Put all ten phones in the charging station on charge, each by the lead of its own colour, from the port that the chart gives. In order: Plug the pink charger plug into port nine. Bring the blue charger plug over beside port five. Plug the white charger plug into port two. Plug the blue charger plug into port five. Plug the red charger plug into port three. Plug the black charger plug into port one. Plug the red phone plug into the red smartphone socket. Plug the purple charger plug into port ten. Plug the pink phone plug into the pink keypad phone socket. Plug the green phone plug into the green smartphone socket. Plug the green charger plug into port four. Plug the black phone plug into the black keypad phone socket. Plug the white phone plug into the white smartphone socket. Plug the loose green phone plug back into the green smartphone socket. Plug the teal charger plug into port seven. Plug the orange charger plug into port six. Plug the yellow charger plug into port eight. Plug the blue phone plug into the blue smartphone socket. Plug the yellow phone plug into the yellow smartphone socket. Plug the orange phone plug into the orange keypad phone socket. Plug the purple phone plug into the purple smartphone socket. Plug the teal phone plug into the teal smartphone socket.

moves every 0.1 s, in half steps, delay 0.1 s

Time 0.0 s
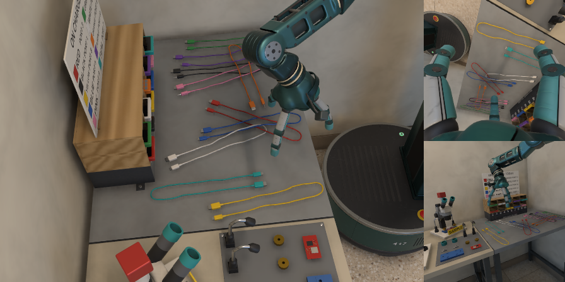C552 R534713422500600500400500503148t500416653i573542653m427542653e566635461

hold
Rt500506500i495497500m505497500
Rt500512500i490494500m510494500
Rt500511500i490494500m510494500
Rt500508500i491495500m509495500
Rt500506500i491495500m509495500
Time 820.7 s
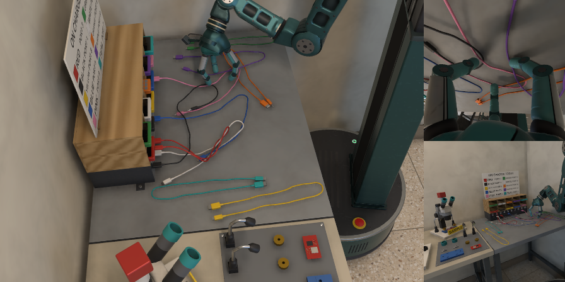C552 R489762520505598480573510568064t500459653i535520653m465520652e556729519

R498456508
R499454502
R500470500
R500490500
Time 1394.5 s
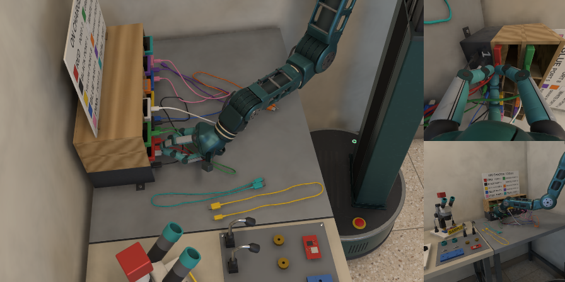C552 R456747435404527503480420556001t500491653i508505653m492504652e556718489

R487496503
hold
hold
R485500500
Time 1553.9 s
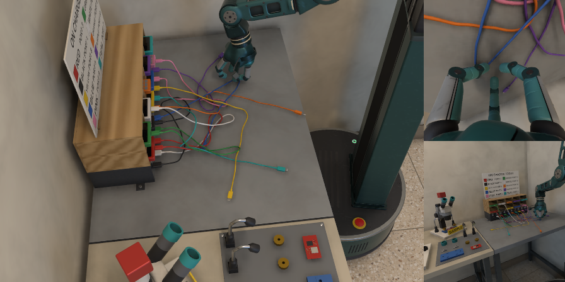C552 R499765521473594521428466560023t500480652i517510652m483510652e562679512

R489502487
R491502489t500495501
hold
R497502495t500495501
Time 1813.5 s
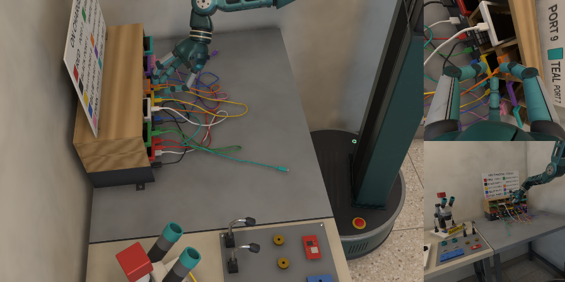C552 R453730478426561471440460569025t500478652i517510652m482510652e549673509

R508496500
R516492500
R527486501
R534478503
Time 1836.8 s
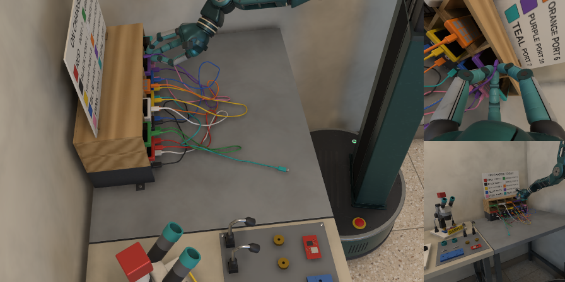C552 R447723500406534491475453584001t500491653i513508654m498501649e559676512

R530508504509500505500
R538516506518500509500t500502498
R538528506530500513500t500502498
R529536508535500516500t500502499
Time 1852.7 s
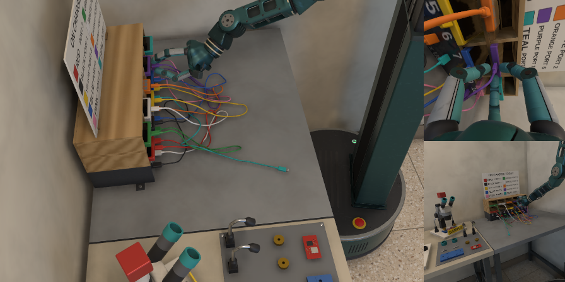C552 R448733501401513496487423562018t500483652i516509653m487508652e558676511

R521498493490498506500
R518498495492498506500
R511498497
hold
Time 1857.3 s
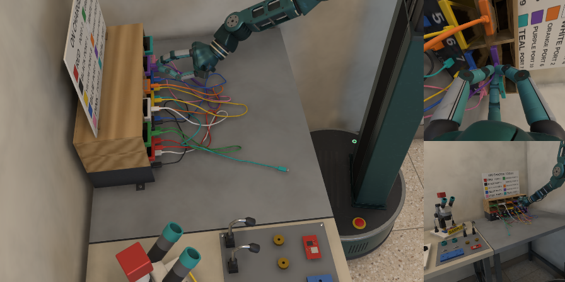C552 R450733500401510494488426566002t500490652i509505653m493504653e559676511

Rt500501498i495497497
Rt500502500i494496497
Rt500502501i493496497m502499500
hold
hold
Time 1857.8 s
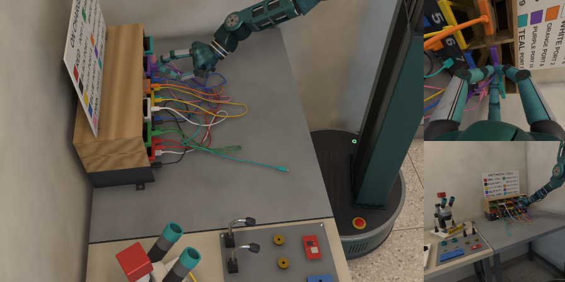C552 R450733500401510494488426566002t500490652i508505653m493504653e559676511

hold
hold
R487496496
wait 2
R484496498
hold
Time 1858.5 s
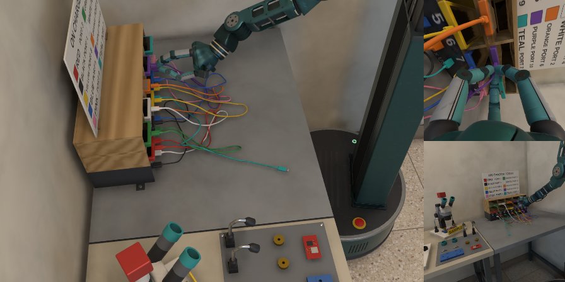C552 R450733500401510494488426566002t500490652i508505653m493504653e559676511

hold
hold
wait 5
R488496497t500496500i504502500m495503499
R492496498t500489500i510506499m488507498
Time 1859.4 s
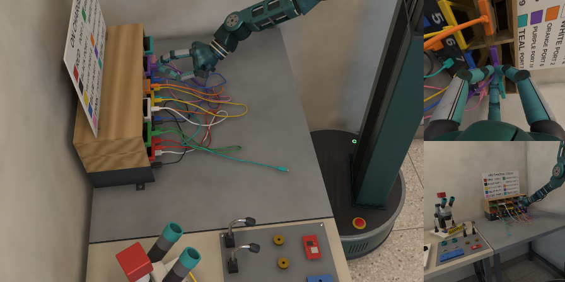C552 R450733500401510494488426566002t500490652i508505653m493504653e559676511

R499498498t500489500i512507499m487507498
R504500499t500494500i507504500m489506499
R510500501t500499500i502501501m498501501
hold
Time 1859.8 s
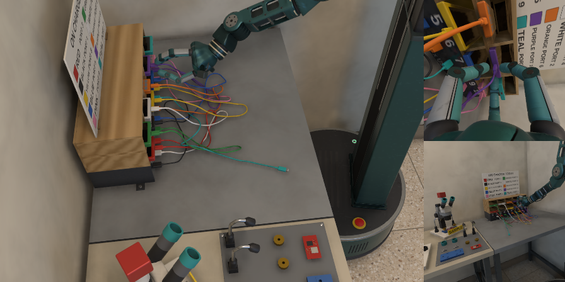C552 R450732499401510493488426566026t500480652i518510652m480511651e560676511

Rt500501500i499499500m503498501
R502500501
R510500501
R520498502
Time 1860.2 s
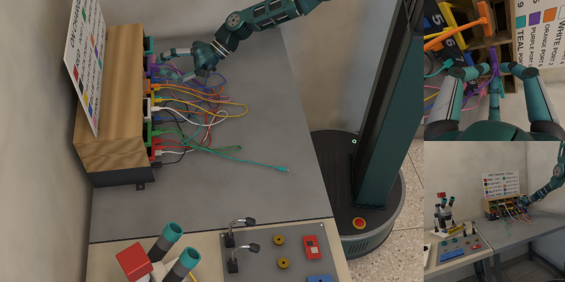C552 R451732499401510493488426566023t500480652i517510652m483510652e562677511

R532490505
R540480505
R545474504
R541474503
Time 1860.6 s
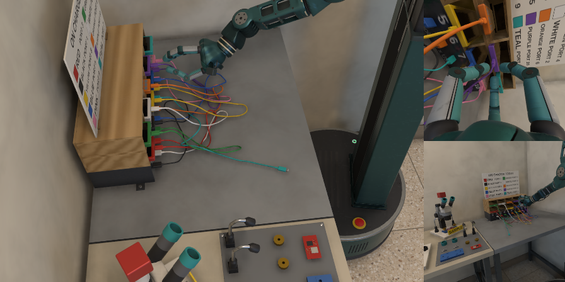C552 R458729500401510493488426566023t500481652i517510652m483510652e572678510

R524484503
hold
hold
R498500499
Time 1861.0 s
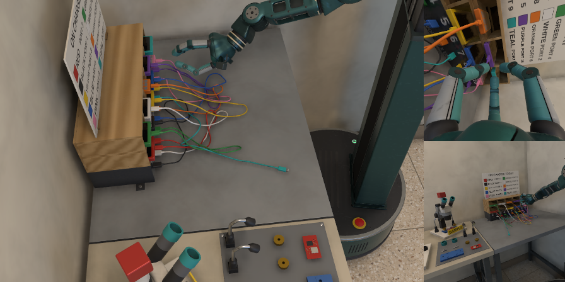C552 R463727501401510493488426566023t500481652i517510652m483510652e577678510

hold
hold
R501498498
hold
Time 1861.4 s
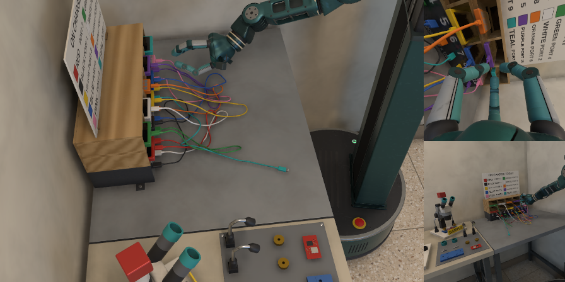C552 R463726501401509493488426566023t500481652i517510652m483510652e577678510

hold
hold
hold
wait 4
R528488496t500503500i497498500m503498500
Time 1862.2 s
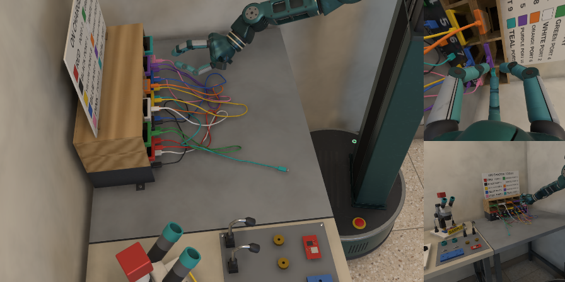C552 R463726500401509493488426566023t500481652i517510652m483510652e577678510

R558476487502498501500t500504499i495497498m505497498
R578474466508490500500t500501500i499499500m501499500
R580476446515480500500t500503499i497498499m504498499
R568486428525464501500t500508496i491495495m510495495
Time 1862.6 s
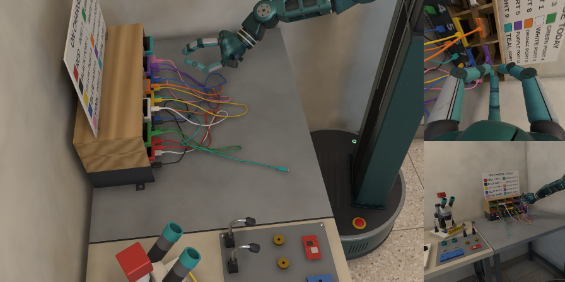C552 R475722495401510489485423563016t500483652i514508651m486508652e592677509

R552494419535450500500t500501500i499499500m501500500
R535502419540444499500t500503499i495497498m504498498
R526506422541444501500t500495503i505503504m494503504
R523506427543444502500m495503503
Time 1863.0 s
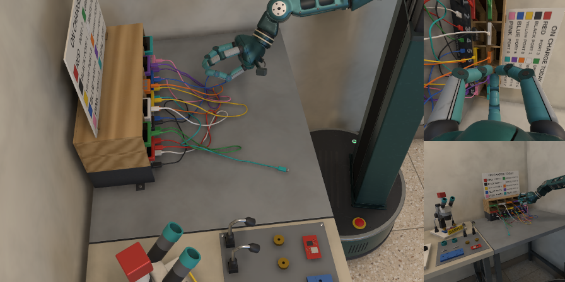C552 R486721478411518459467411533006t500488650i509505650m491505650e594677511

R525506432543444502500i505503502
R527506435543444502500
R528508437546444500500
R529510440546446500500
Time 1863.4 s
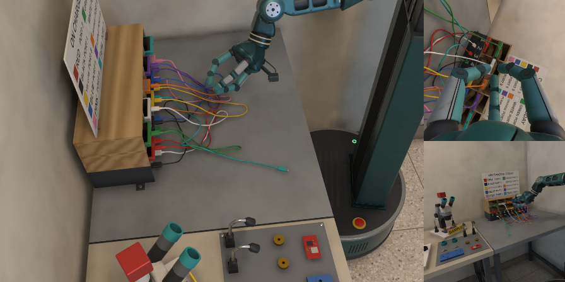C552 R492723463433534434465407489016t500483653i514508652m486508653e587678512

R531512440546448500500
R535512441546448500500
R539514442546448500500
R545518444546448498500
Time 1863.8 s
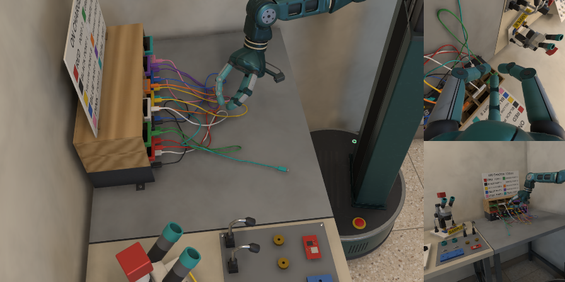C552 R500727450459557429478418447016t500483653i514508652m486508653e578678509

R547520443549450497500
R551524444551452496500
R553528446552454494500
R556534449553456490500
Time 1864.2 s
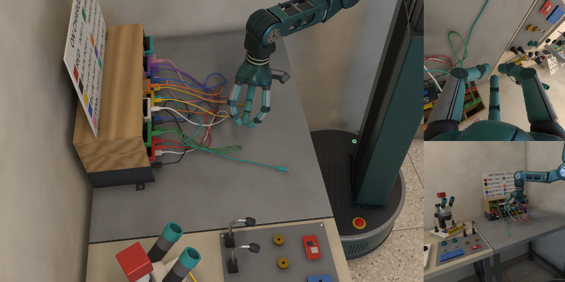C552 R511732439484582444502444417017t500483653i514508652m486508653e568677499

R555536453556460487500
R546534463555470482500
R537528473549478481500
R530524483538486482500
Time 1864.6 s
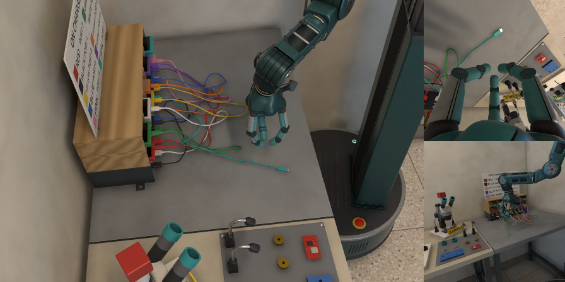C552 R523741431507598483522482404017t500483653i514508652m486508653e558670478

R526522489529492487500
R516514494515498492500
R506504500505500497500
R501500502
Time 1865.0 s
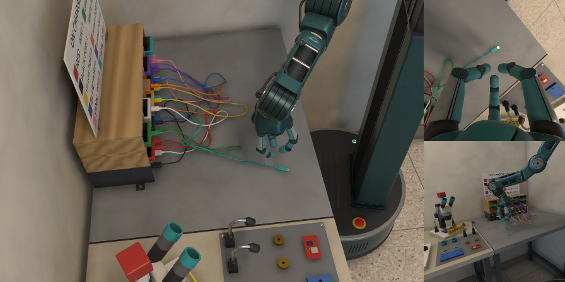C552 R527744429513599497525493403017t500483653i514508652m486508653e555664468

hold
hold
hold
R500504500
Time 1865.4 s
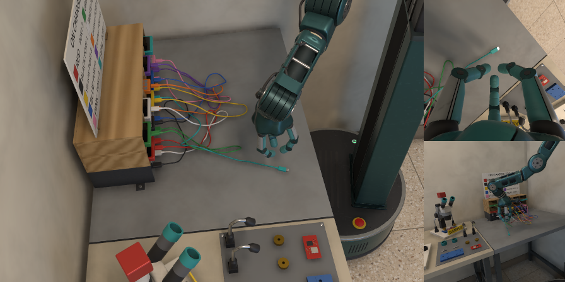C552 R527744429513599496525493403017t500483653i514508652m486508653e555664469

R500518500e500518500
R500534500e500536500
R500544500e500546500
R498544499e500544500
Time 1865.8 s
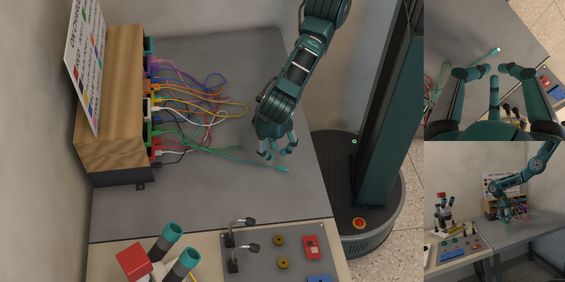C552 R527749430513599496525493403017t500483653i514508652m486508653e555670468

R500536500e501542502
R500518500e501526502
hold
hold
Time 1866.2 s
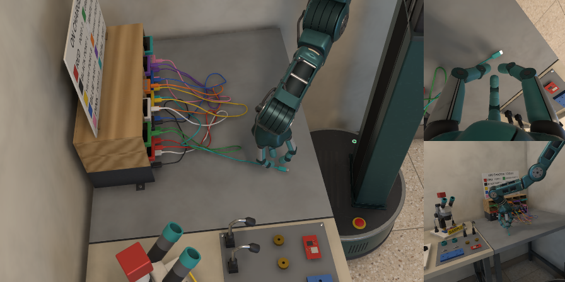C552 R527755429513599496525493403017t500483653i514508652m486508653e555676469

hold
hold
Ri505503500
hold
Ri505503500
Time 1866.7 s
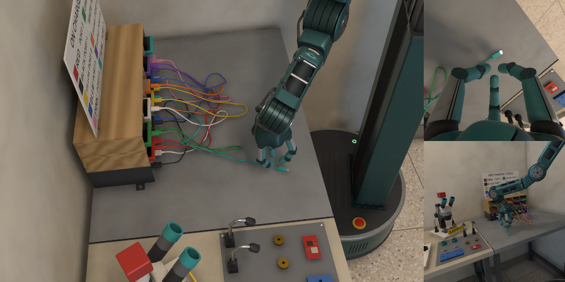C552 R527755429513599496525493403018t500483653i517510652m486508653e555675469

Ri506504500
Ri506504501
hold
hold
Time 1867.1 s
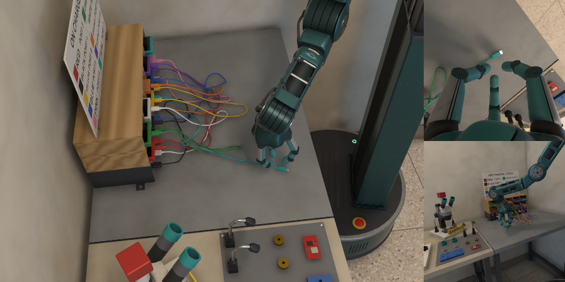C552 R527755429513599496525493403024t500483653i524514653m486508653e555675469

Ri501501500
hold
hold
Rt500501500i499499500
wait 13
R505514504498502499500
R508530508498504499500
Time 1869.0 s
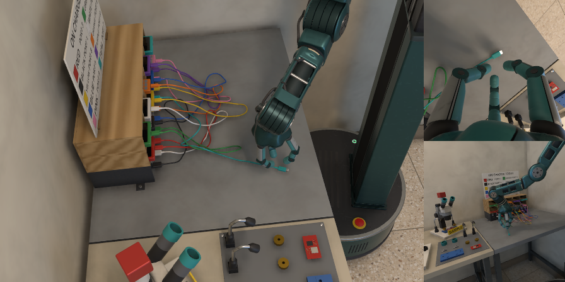C552 R527755429513599496525493403023t500484653i524514653m486508653e555676469

R511536513499506498500
R509534511500506500500
R507530506502504509500
R504522499504500516500
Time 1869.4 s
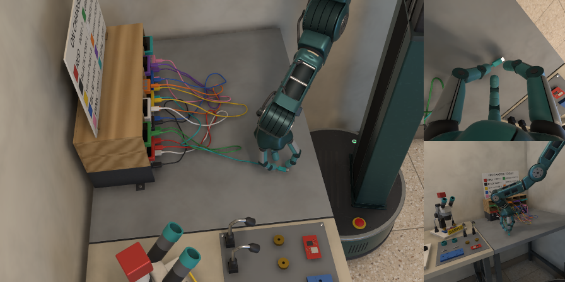C552 R529762432513599495521493402023t500484653i524514653m486508653e555676469

R504516499503500513500
R501510498
R500508500
R500506500
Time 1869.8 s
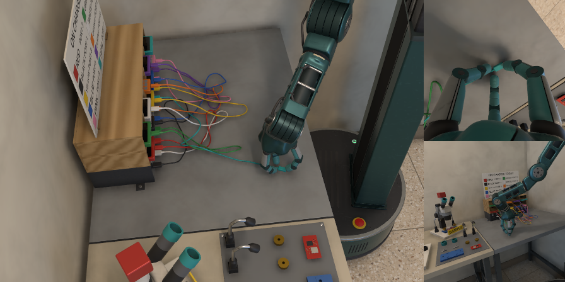C552 R529766431506600497521495402023t500484653i524514653m486508653e556675467

R499504502i499499499
hold
R500502500502500501500i498499499
Rt500499500i498499499
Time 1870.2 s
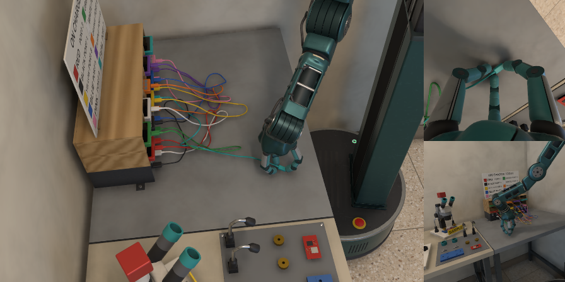C552 R529766432506600497521495402023t500485652i523514652m486508653e556675467

Rt500498500
Ri499500501m501500500
Rt500498500
Ri501500501
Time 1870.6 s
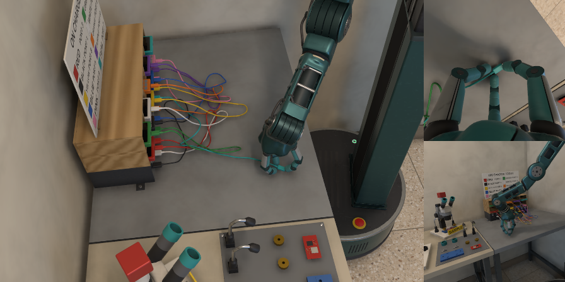C552 R529766431505600497521496402023t500483652i523513652m486508653e556674466

Rt500500501i501501501m501499499
Rt500501500i502501501
Rt500502501
Rt500503500i501500499m499500500
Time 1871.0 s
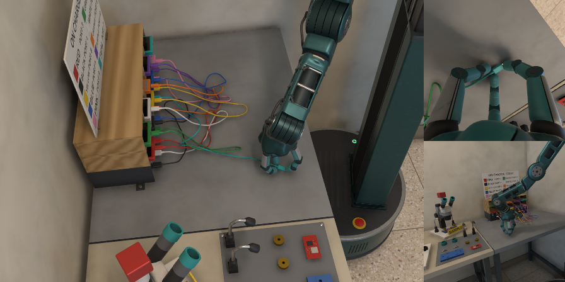C552 R529766432505600497521496402023t500483653i524514653m487507652e556674466

Ri500500499
Ri499500499
Rt500500499
Rt500498499
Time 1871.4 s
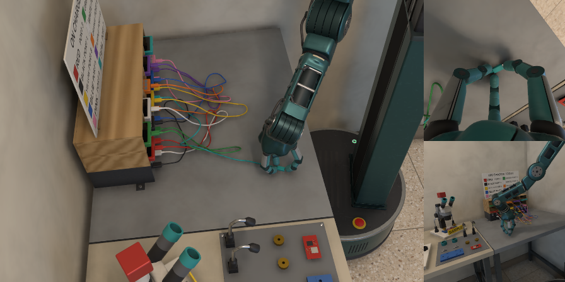C552 R529766432505600498521496402022t500486653i524514652m487508652e556674466

R500502500t500496499
Rt500496500
Rt500498502i499499501m500500501
Rt500501502m499500502
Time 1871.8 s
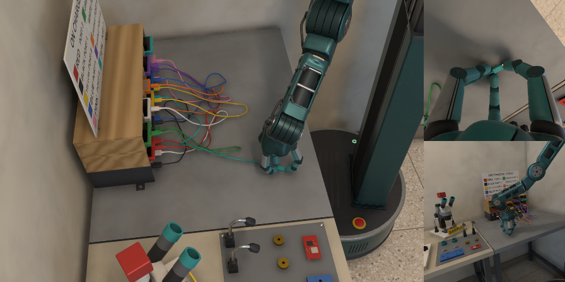C552 R529766431506600497521496402024t500483651i524514652m487508652e556674466

Rt500503502m499500501
hold
Rt500503500i501501499m500500499
Rt500502499i504502499
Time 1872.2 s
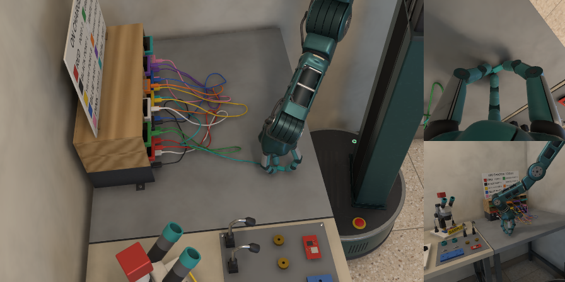C552 R529766432505600498521497402022t500485654i523514653m486508653e556674466

Rt500500498
Rt500496498i502501500
Rt500497498
Rt500496500i499499500m499500501
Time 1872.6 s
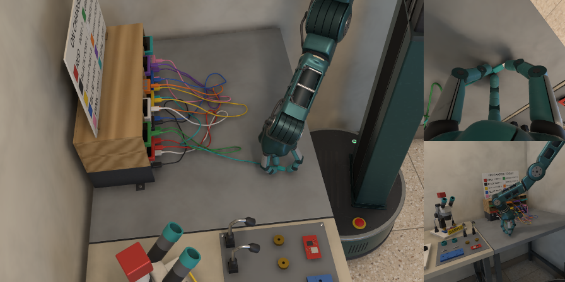C552 R529766432505600497521496402025t500483651i527515652m487508652e556674466

Rt500500501
Rm498501502
Rt500502501
Rt500502501m497502502
Rt500503501
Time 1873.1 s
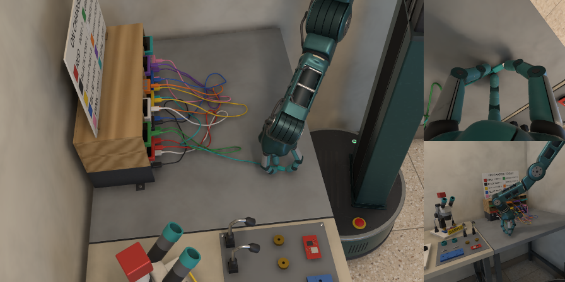C552 R529766432505600497521496402024t500484653i525515652m487508653e556674466

Rm496502501
hold
Rt500499500
Rt500497499m498501499
Rt500495499m499500499
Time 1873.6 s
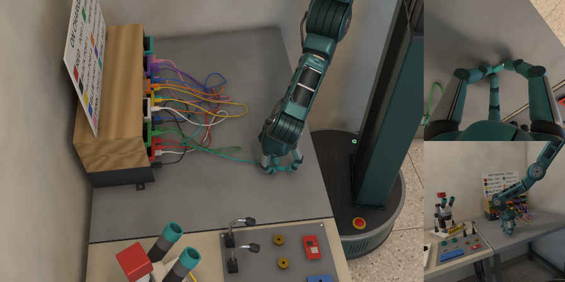C552 R529766432505600497521496402024t500486653i525515652m485509653e556674466

hold
Rt500499501m502499501
Rt500502501m504498500
Rt500504501m504498500
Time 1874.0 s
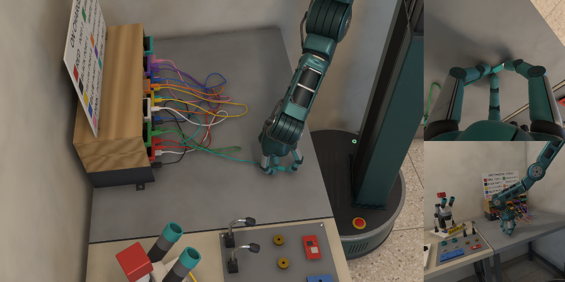C552 R529766431505600497521496402026t500483652i525515652m485509652e556674466

R500504500t500504501m503498500
R498506499t500503501m500500501
Rt500500501m498501500
Rt500497500
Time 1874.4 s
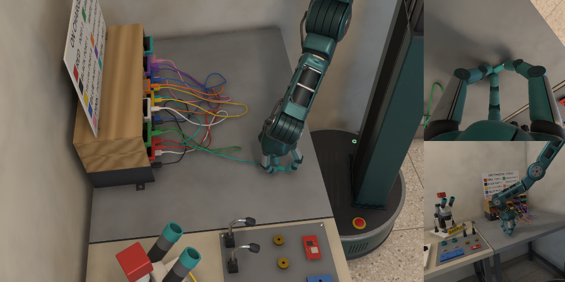C552 R529766432505600498521497402021t500487653i525515652m488507653e556674466

Rt500495500
Rt500496499
Rt500495500
Rt500494501m498501502
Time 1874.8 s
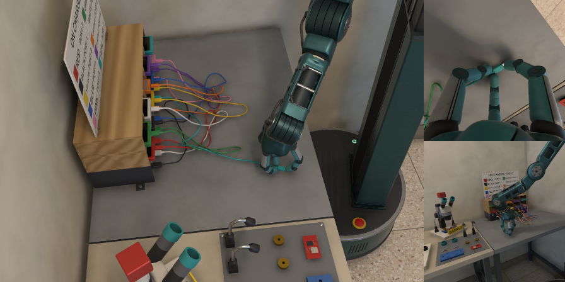C552 R529766432505600498521497402023t500485651i525515652m488507652e556674466

R500502500t500494502m496502502
Rt500495503i499500501m495503503
Rt500500502m494504503
Rt500504502m494504503
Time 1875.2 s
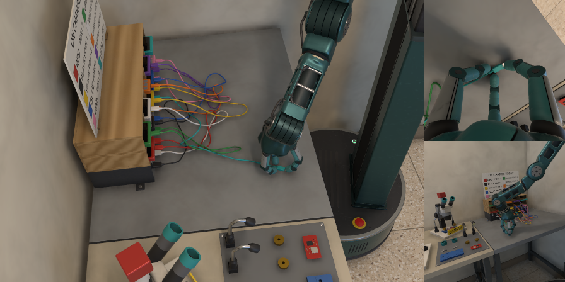C552 R529766431505600497521496402025t500482652i525515653m486508653e556674466

R501504502499500502500
R502504501501500504500
R502506499501500504500t500500498i500500499m503498498
Rt500496499m505497498
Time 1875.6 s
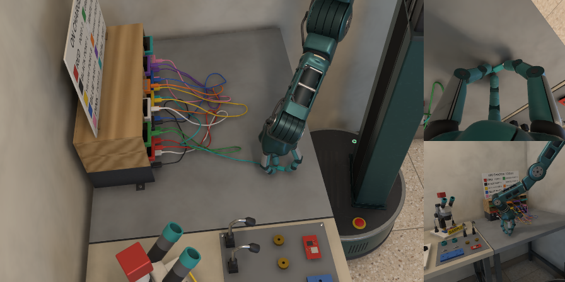C552 R529766432503600498521497402024t500486654i525514653m484509654e557675466

R500504500t500496499i502501499m505497497
Rt500496499i502501499m504497498
Rt500496500m501500499
Rt500498501i500500501m498501501
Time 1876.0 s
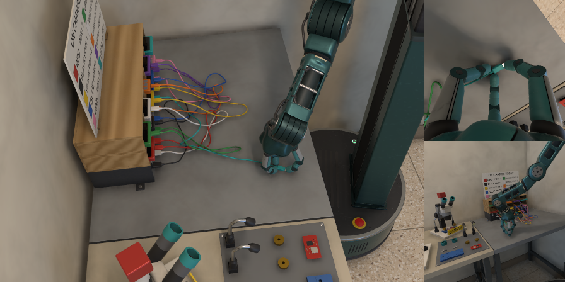C552 R529766431503600498521497402024t500482651i526515652m489506651e557675466

Rt500503502m497502502
Rt500504501i499499500
Rt500504501i497499500
Rt500504501i498499500
